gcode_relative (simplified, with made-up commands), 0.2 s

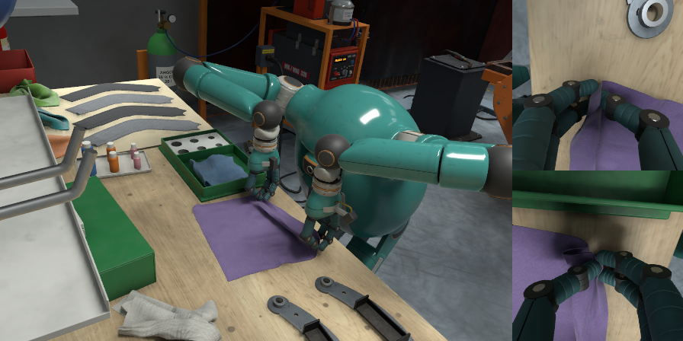R 345 -18 15, -1 1 -100, -100 0 1, 0, tips 0 -5 143, 12 7 145, -12 7 145. L 377 221 35, 0 1 -100, 100 0 0, 0, tips 0 4 143, 12 -7 145, -12 -6 146. Base. Camera 978 697 654, -56 -66 -51, -79 61 7

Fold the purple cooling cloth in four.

T1 G91 G1 X-0.2 Y0.7 Z-0.8
T2 G91 G1 X0.0 Y0.0 Z0.0 A0.0 B0.0 C0.0 S0.1
